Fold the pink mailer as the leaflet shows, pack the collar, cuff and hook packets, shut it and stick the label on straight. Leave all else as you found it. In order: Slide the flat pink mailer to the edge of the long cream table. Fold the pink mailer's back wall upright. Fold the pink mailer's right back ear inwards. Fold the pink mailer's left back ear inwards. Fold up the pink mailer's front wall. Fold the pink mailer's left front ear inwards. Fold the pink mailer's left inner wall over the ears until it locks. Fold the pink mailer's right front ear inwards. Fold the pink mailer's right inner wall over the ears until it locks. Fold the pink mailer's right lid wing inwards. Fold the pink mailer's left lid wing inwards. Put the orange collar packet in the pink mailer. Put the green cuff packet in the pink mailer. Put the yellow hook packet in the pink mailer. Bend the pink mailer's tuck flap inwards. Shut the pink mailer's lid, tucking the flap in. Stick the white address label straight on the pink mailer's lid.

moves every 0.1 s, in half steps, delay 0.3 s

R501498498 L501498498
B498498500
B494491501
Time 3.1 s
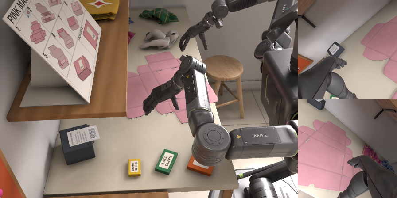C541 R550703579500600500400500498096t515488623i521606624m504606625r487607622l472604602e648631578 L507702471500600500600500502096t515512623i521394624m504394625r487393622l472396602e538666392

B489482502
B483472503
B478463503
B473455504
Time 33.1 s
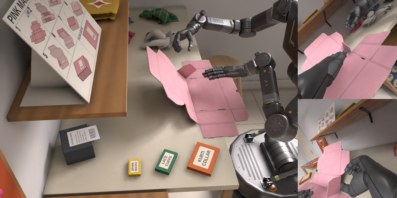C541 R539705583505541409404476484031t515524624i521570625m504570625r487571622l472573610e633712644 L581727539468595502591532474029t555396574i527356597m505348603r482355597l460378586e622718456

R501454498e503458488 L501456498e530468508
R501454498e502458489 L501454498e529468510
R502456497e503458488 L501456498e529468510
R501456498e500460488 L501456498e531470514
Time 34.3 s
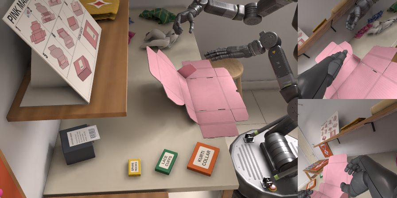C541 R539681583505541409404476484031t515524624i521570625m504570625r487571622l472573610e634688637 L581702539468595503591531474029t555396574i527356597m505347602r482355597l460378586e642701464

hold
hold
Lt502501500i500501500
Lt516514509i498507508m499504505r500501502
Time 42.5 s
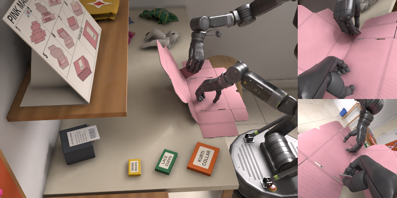C541 R550723558476597498505500400000t515538624i521552624m505551625r488551622l473551609e619684624 L562731516500600500586500449040t515480624i521426625m504423625r487423621l472420609e637691447

R507528492501520505500
R505528496501514503500
R501526498499508502500
R500528500500504500500
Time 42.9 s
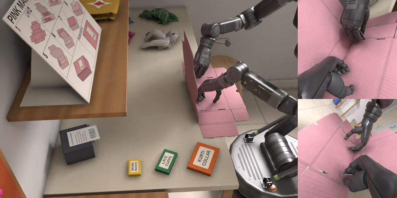C541 R554728556467594503490500400000t515538624i521552624m505551625r488551622l473550609e628690626 L562731516500600500586500449040t515479624i521426625m504423625r487423621l472420609e637691447

R499534502 L505516499
R499532502 L508498498
R498532503t503514496i500497499m500498499r500499500l501500500 L512476500i500498500
R500532504 L512448503501496505500t501504500i500499500m500499500r500499500
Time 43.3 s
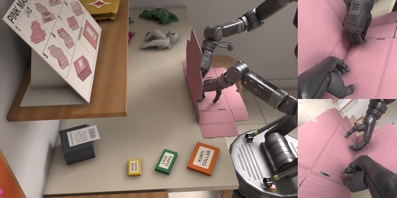C541 R554731555465594504486499401000t514537624i521551624m505551625r488551621l472550609e631692625 L562731516500600500586501449039t514479624i521426625m504423625r487423621l472420609e637691447

L508430507502492513500i500498500l500499500
L503440511504486521500t500508500i500493500m500493500r500493500l501496500
L497452512505482526500t500512500i500488500m500488500r500488500l501492500
L496462514508480530500t500511500i500489500l501493500
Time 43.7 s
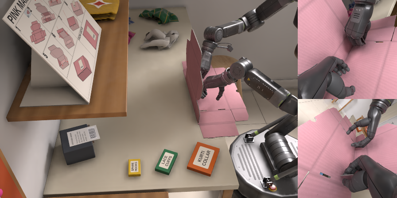C541 R554731554465593504485498401000t514536624i521549623m505550624r488550621l473550609e631692625 L565725516497600501587503451045t515483625i521423625m504423625r487422621l472420609e638691446

L494464515508480530500e527522513
L495466516508480530500l500499500e526524520
L494464515507480532500l500497499e529526526
L495464516507478532500e532528533
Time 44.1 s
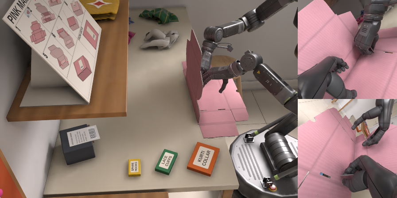C541 R554731554465594504485498401000t514536624i521549623m505550624r488550622l473550609e631692625 L564715518479598503590521462067t515494625i521412625m504412625r487411621l473412609e642694447

L494464515507478532500e532526537
L494466515507480532500
L494466515507480532500
L494466515507478532500
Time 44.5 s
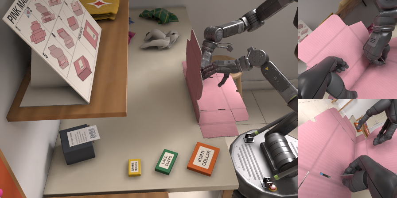C541 R554731554465594504485498401000t514536624i521549623m505550624r488550622l473550609e631692625 L563707521458591503588542477070t515496624i521411625m504411625r487410621l473409608e648699452

L493466517507478532500
L491466516507478532500
L492468514506480529500
L494474510505484524500
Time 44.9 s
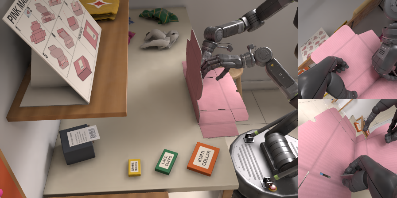C541 R554731554465594504485498401000t514536624i521549623m505550624r488550622l473550609e631692625 L562700524439579500579561492070t515496624i521411625m504411625r487410621l473409608e654704461

L495482509503488518500
L495490504
L495498501501498503500
hold
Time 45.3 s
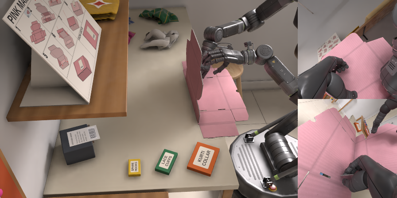C541 R554731554465594504485498401000t514536624i521549623m505550624r488550622l473550609e631692625 L561693527425566495566575504070t515496624i521411625m504411625r487410621l473409608e658707470

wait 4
L494502499
L492504498
hold
L494502499
hold
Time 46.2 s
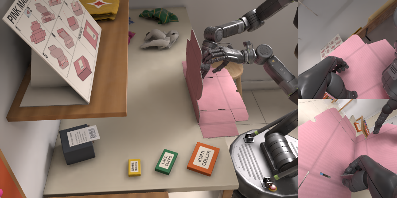C541 R554731554465594504485498401000t514536624i521549623m505550624r488550622l473550609e631692625 L560692527424564494564577505070t515496624i521411625m504411625r487410621l473409608e658707472

hold
L482502499
L464504498
L440506495e461490500
L425510493e451486501
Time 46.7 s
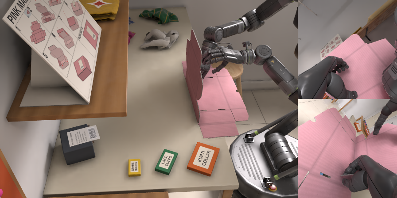C541 R554731554465594504485498401000t514536624i521549623m505550624r488550622l473550609e631692625 L560693527424564494564577505070t515496624i521411625m504411625r487410621l473409608e658707472

L414510492e447482504
L423510490e456484504
L460508474
L502506453
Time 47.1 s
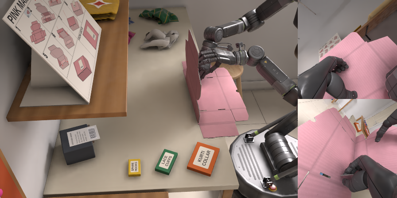C541 R554731554465594504485498401000t514536624i521549623m505550624r488550622l473550609e631692625 L550694526423564494564577505070t515496624i521411625m504411625r487410621l473409608e651705472

L545504436
L566502427501502498500i500498500
L570504423503502495500e567498414
L562508422504504489500
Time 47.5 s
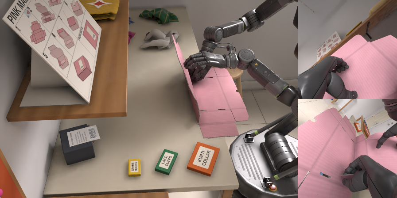C541 R554731554465594503485498401000t514537624i521549623m505550624r488550622l473550609e631692625 L542695522423564494564577505069t515496624i521411625m504411625r487410621l473409608e647703470

L544512424508508482500i500501500
L530516425511514477500
L522518427514516471500
L517518427516516468500e512432389
